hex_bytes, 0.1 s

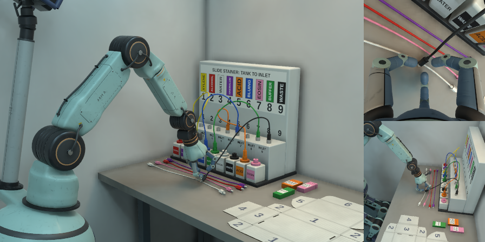R 80 572 1697, 31 91 27, 66 0 -75, 32, tips 0 -24 132, 21 12 133, -20 12 133. Base. Camera 610, 0 21 98, 100 0 0

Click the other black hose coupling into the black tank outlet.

8058038007F980E863C71800800800800800800800800800800800800
